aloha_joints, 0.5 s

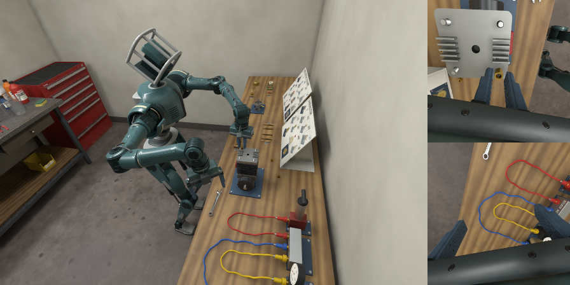R joints 124 75 -112 88 -84 95 -113, 452 -484 309, 12 -1 -99, 82 57 9, 110. L joints 100 -15 -101 45 106 -88 139, 514 -115 234, 0 1 -100, -99 17 0, 20. Torso joints 429. Base. Camera 685 -986 992, -27 73 -63, 96 28 -9
[1.741, -0.261, -1.760, 0.784, 1.845, -1.529, 2.421, 0.18, 2.161, 1.307, -1.949, 1.531, -1.463, 1.653, -1.973, 1.00, 0.429, 0.000, 0.000, 0.000]

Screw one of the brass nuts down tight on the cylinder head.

[1.737, -0.266, -1.751, 0.777, 1.835, -1.535, 2.326, 0.00, 2.161, 1.308, -1.950, 1.531, -1.463, 1.653, -1.974, 1.00, 0.429, 0.000, 0.000, 0.000]
